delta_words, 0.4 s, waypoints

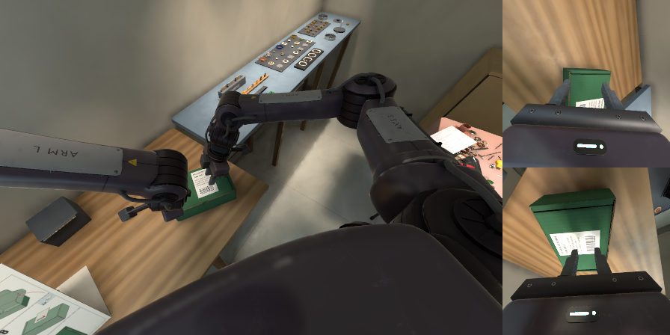R -142 562 344, -34 94 -8, 39 7 -92, 31. L -250 531 242, -37 87 32, -36 -46 81, 60. Base. Camera 695, 0 82 57, 100 0 0

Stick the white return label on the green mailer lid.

R right 69 up 29 away 21 tipnear 1 tipright 1 open 29 L up 1 tipaway 0 B500500500
